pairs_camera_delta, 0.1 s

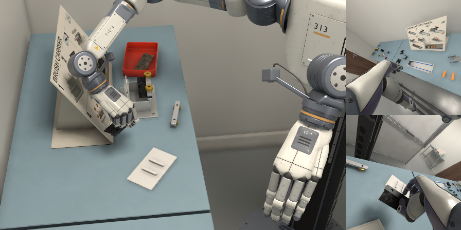R -143 33 1513, 5 78 62, 87 28 -42, 4, tips 18 32 107, 18 59 108, 6 44 64, -10 41 57, -22 41 52. L 199 134 918, 1 75 67, 52 -57 63, 96, tips 15 12 123, 21 -106 124, 4 -106 125, -13 -107 122, -28 -104 102. Camera 1998, -1 -75 -66

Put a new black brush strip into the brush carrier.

R: position x=-2 y=-36 z=+17 rotation rx=+0.6 ry=+17.0 rz=+15.5 grip=-4 thumb thumb_x=+0 thumb_y=+6 thumb_z=-4 index index_x=+1 index_y=-7 index_z=-3 middle middle_x=+0 middle_y=+1 middle_z=-1 ring ring_x=-1 ring_y=+1 ring_z=-1 little little_x=+0 little_y=+1 little_z=-1 | L: position x=+0 y=+1 z=+0 rotation rx=+0.0 ry=+0.0 rz=-0.1
